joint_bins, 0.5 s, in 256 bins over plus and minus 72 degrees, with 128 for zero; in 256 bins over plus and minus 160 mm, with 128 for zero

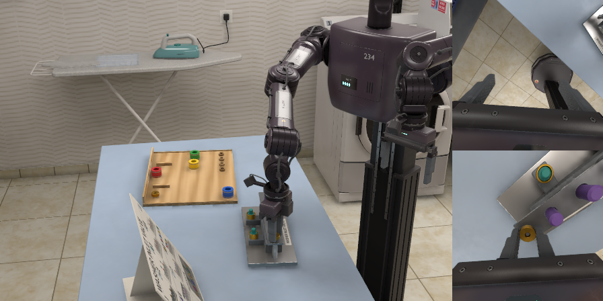R joints 82 -17 -108 31 -75 9 33, 562 63 952, 0 0 -100, -96 -29 0, 27. L joints -11 130 16 119 -70 34 135, 400 346 1197, 0 0 -100, 0 -100 0, 110. Torso joints 853. Base. Camera 1603 1032 1861, -60 -68 -42, -74 67 -2

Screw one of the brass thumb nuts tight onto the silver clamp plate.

130 128 125 130 129 131 234 38 129 128 128 128 127 129 128 255 126 128 128 128
